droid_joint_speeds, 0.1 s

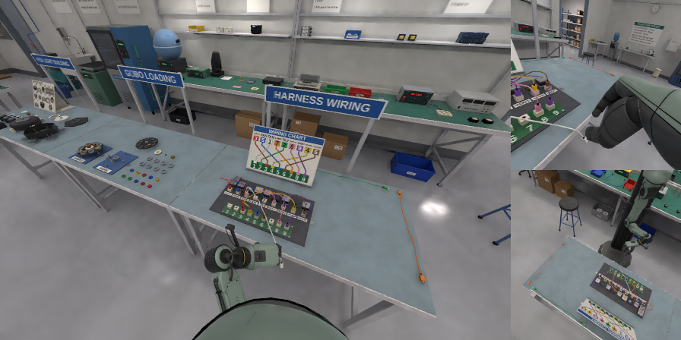R joints -37 -10 127 -58 -109 101, 443 26 930, 44 -13 -89, 13 -97 20, 11, tips 19 35 148, 20 78 150, 8 52 90, -13 48 80. Torso joints 673. Base. Head 12 42. Camera 110 18 1661, 73 15 -67, 21 -98 0

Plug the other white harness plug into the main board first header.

[0.32, -0.01, -0.58, 0.02, 0.00, 0.07, 0.90, 0.000, 0.000, 0.000, 0.000, 0.000, 0.000, 0.000, 0.000, 0.000, 0.000, 0.000, 0.000, 0.000, 0.000, 0.000, 0.00, 0.00, 0.00]
